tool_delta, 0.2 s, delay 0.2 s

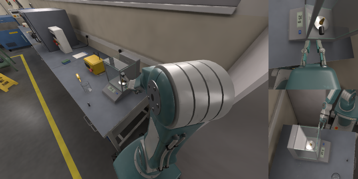R -61 472 498, -42 62 66, 67 -29 69, 17. Camera 664, 0 72 69, 100 0 0

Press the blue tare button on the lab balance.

R501443519493468493491
